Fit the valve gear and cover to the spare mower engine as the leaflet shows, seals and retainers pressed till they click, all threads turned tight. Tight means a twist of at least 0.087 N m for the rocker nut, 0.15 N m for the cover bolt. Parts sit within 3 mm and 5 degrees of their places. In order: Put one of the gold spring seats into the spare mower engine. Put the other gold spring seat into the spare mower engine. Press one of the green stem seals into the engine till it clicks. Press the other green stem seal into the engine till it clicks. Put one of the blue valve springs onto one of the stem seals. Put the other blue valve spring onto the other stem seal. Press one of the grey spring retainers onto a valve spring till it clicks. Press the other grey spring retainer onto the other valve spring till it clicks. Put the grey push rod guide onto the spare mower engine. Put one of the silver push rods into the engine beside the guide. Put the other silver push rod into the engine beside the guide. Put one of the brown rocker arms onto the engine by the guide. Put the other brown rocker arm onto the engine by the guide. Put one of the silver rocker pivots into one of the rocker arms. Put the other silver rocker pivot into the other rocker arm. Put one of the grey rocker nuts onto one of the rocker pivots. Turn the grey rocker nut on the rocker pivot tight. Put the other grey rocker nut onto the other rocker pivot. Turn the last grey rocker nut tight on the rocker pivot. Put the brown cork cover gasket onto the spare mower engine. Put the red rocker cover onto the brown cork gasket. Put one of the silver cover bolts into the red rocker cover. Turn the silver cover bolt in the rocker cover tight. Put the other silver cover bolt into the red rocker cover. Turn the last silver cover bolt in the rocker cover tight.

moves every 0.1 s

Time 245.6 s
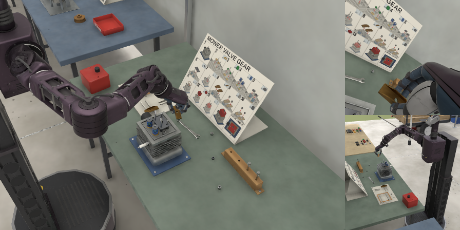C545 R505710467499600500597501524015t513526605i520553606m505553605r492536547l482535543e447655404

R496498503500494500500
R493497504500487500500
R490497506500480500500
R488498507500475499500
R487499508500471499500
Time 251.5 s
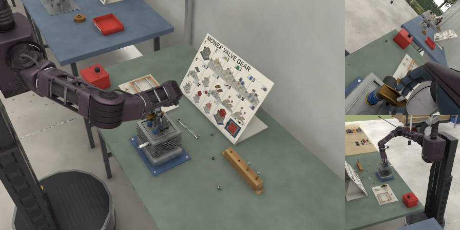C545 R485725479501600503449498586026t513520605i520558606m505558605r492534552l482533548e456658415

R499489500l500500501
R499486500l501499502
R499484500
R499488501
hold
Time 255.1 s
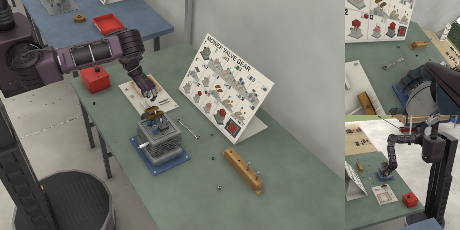C545 R475743524500600500582500443030t512518605i520560606m505561605r492534555l482532550e464656489

R498522504500528500500e490520523
R498521504500524499500e491520517
R498521502500517499500e493521512
R498519501500510500500
R498514500500505500500
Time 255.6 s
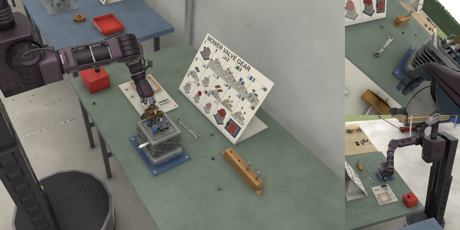C545 R474755525500600499552499415030t512518605i520560606m505561605r492534555l482532550e460666497

hold
hold
hold
R503506505
R507512509501500500500
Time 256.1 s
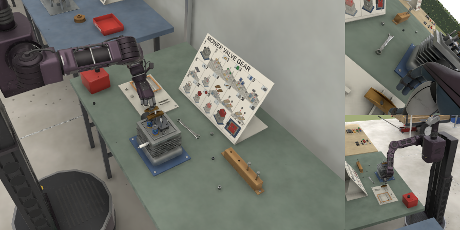C545 R475758526500600500551499414030t512518605i520560606m505561605r492534555l482532550e459668498

R506515508
R503513504
R500510502
R499508501
R499505501
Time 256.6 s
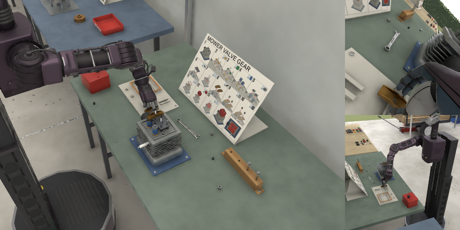C545 R477764528500600500551500414030t512518605i520560606m505561605r492534555l482532550e457674500

R499504500
hold
hold
hold
Rt500506500i500494500m500494500
hold
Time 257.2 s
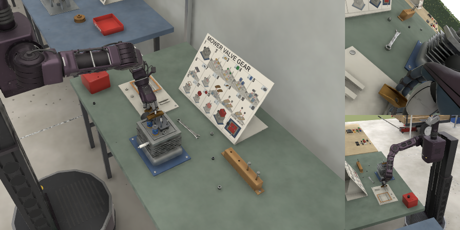C545 R477765528500600500551500414025t513521605i520557606m505558606r492534555l482532550e457675500

Rt500506500i500494500m500494500
Rt500505500i500494500m500494500
Rt500505500i500494500m500494500
Rt500501499i500498499m500499499
Rt501507498i500498499m500498498l500500499
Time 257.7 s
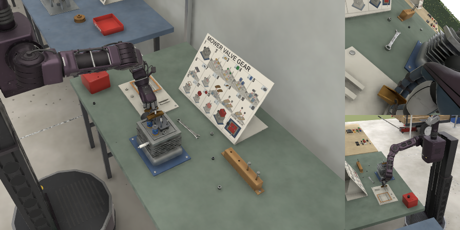C545 R477765528500600500551500414017t512523605i520552606m505553606r492534555l482532550e457675500

Rt501512496i499496498m500496497r500500498l500500498
Rt501514496i499494498m500495498
Rt501512496r500500497l501500498
R499498500m499494498l501500498
R499496500r500500498
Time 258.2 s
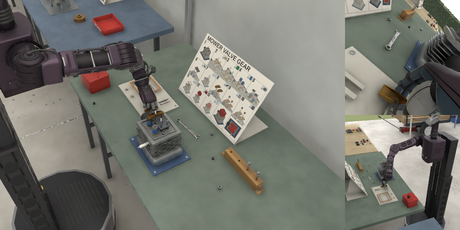C545 R477765528500600500551500414015t513525604i520552605m506553605r492534552l483533547e457675500

R499494500r500500498l500500498
R499492500
R499489500r500500498l500500498
R499486500
R498487500r500500498l500501498
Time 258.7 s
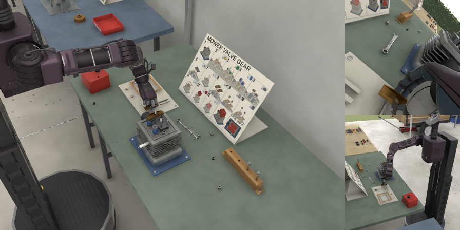C545 R477760528500600501551500414015t513525604i520552605m505553605r492533550l482533545e458672499

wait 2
Rr499501499l500501499
hold
R499497500
R499488500e502489499
R499476500r500501499l500501500e503478500
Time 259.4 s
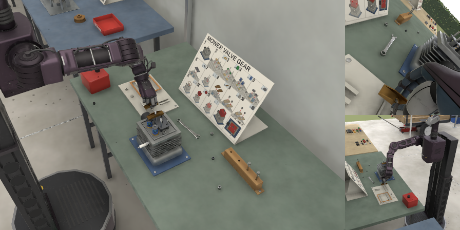C545 R477758528500600500551500414015t513525604i520552605m505553605r491534548l482534543e459669498

R499462500500499500500e504464498
R499451500500497500500e503454495
R499446500500491500500e502451492
R498444500500485500500e500449488
R499443500499479500500e495445487
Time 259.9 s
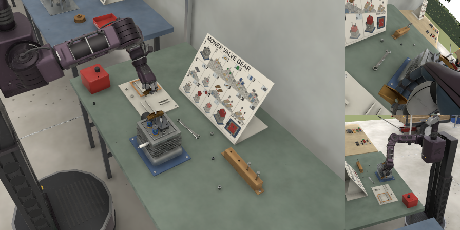C545 R477735528501600501560501420015t513525604i520552605m505553605r492535547l482535543e460648495

R499441500499475500500e491443485
R499442500499472500500e490446479
R498443500500470501500e491452471
R499448500500469501500e492460467
R499453500500468500500
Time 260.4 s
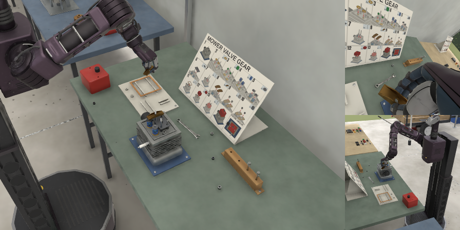C545 R477710528500600501588501452015t513525604i520552605m505553605r492535547l482535543e456623483

R499460500500468499500
R498467500500468500500
R498475500499469500500e502493463
R499482501499471500500
R499489501500474500500e507506470
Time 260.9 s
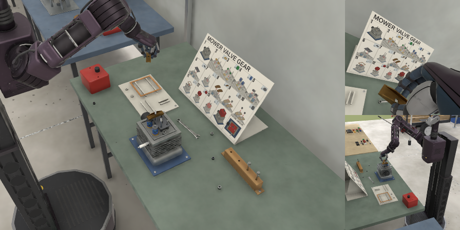C545 R477692528500600500600500508015t513525604i520552605m505553605r492535547l482535543e456616466

R499495501500479500500e509511474
R499498501500487500500e508511483
hold
hold
hold
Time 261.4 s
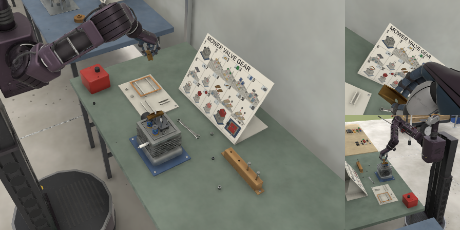C545 R477691528500600500596500528015t513525604i520552605m505553605r492535547l482535543e458619459

hold
hold
B500497502
B499491506
Ri499493498r500501500 B499483510
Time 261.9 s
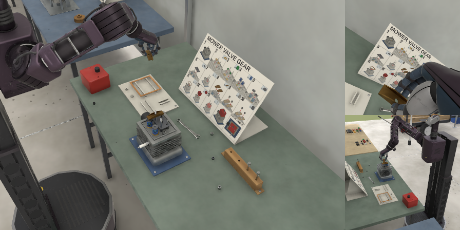C545 R477691528500600500596500529015t513525604i520552605m505553605r492535547l482535543e459619458

B499476513
B498469517
B498463521
B498457525
B498452528
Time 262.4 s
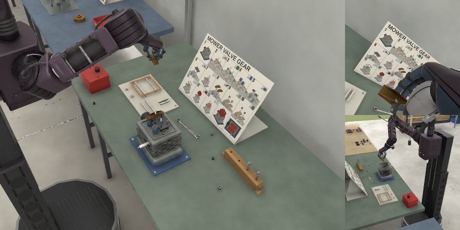C545 R482691521500600500594500535015t513525604i520552605m505553605r492536547l482535543e469619450

B498448530
B498444532
B497440535
B497437537
B498435538
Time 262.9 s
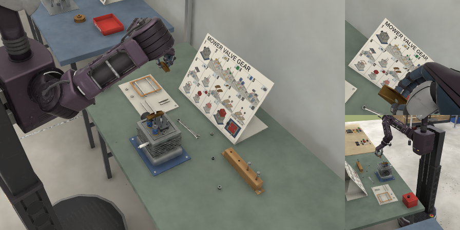C545 R494691508500600500588500547015t513525604i520552605m505553605r492536547l482535543e488619438

B498434538
B498433538
B497434538
B497434538
B498436537
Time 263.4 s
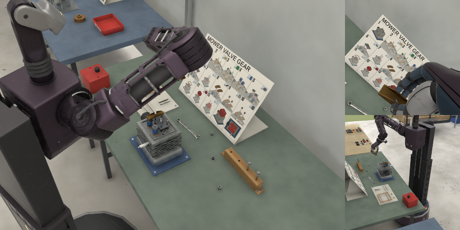C545 R507691497500600500581500559015t513525604i520552605m505553605r492536547l482535543e511619427

B498438535
B498442533
B498446532
B498451529
B498456526
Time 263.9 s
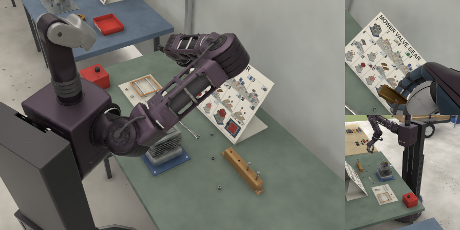C545 R519691490499600500573500568015t513525604i520552605m505553605r492536547l482535543e532619421

B498462522
B498468519
B498474515
B499481510
B499488506
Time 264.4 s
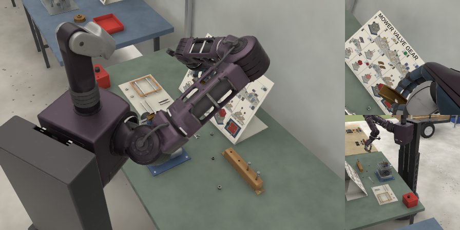C545 R526691486499600500569500572015t513525604i520552605m505553605r492536547l482535543e543619418

hold
hold
hold
R492502496500495500500
R485505492500489500500
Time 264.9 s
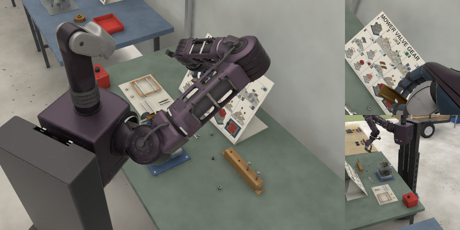C545 R524692486499600500566500575015t513525604i520552605m505553605r492536547l482535543e544619417

R478509489501482500500e511512495
R473512488501476500500e514517494
R471515487501472500500
R469516487501469500500
R468518486501468500500
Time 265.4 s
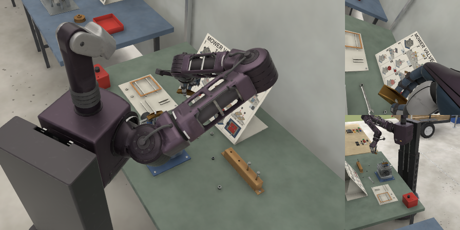C545 R511698480500600501528499596015t513525604i520552605m505553605r492536547l482535543e550625415

R468518486501468500500
R469520486501468501500
R470521487501468501500e505513502
R471522487501468501500e504513504
R471522488500469501500e505520506
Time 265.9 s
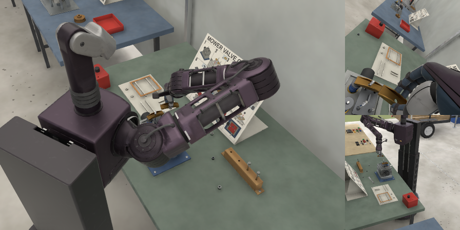C545 R497709473498600503474497597015t513525604i520552605m505553605r492536547l482535543e553632416

R476520490500473501500
R482518492501478501500
R488515494501486501500
R491513496500493501500t501511497i498492497m500495498
R495508499
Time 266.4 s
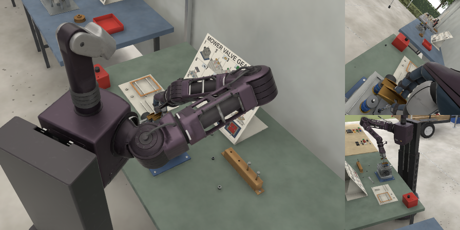C545 R490717470496600502449496586015t512525604i520552605m505553605r492536547l482535543e554640419

hold
hold
hold
R500500499502501497500
R500502499503502495500
R500504499
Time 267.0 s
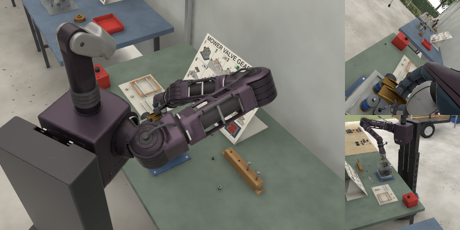C545 R490717470499600504450496587015t512525604i519551605m505552605r492536547l482535543e554642419

R499505500
R499505500
R499505500t502512497i500494498
R499505500
R499503500
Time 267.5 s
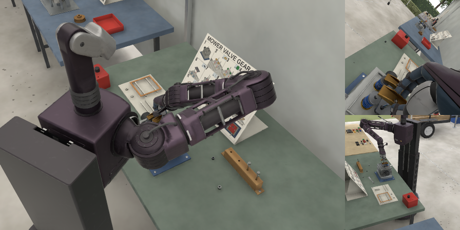C545 R490720470500600505451496587015t513525604i520552605m505552605r492536547l482535543e555645420

hold
hold
R498501499
R498502500
R498506500
R499509500
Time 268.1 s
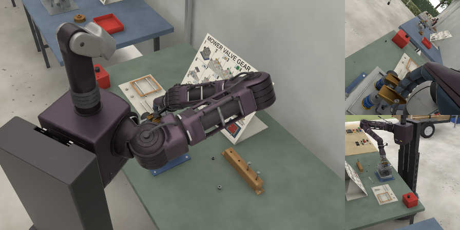C545 R490721470500600505451496587015t513525604i520552605m505552605r492536547l482535543e555646420

R499510500
R499508500500499499500
R499505500
R499503500
hold
